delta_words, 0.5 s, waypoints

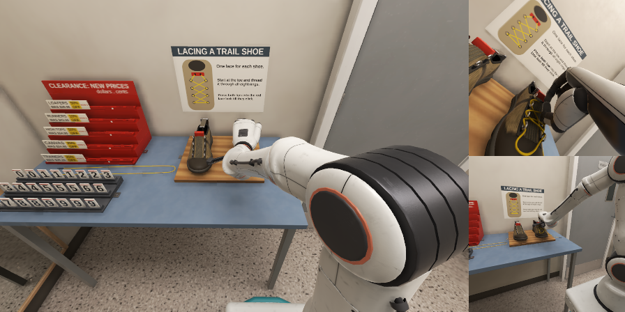R 49 468 698, 21 71 67, 0 -69 72, 0, tips 25 57 154, 28 75 156, 9 64 89, -15 61 80, -31 60 72. Base. Camera 587, 0 63 78, 100 0 0

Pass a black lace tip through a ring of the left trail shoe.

R up 6 away 11t503518490i502482488m500499500r500500500l501500500 B500500500
